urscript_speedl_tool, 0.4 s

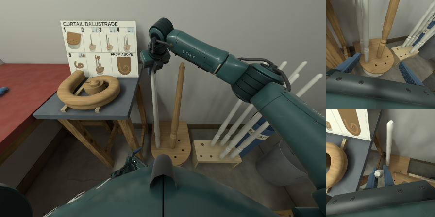R -54 266 509, -23 85 47, 90 0 44, 16. L -93 677 276, 50 48 72, 82 1 -57, 110. Base. Head 0 46. Camera 1037, 0 72 70, 100 0 0

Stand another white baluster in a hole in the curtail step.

speedl(in_tool([-0.001, 0.000, 0.003, 0.01, 0.01, 0.00]), a=5) # right
rq_move(151) # right
speedl(in_tool([0.000, 0.000, 0.000, 0.00, 0.00, 0.00]), a=5) # left
rq_move(0) # left
set_base([0.000, 0.000, 0.000])
set_head([0.00, 0.00])
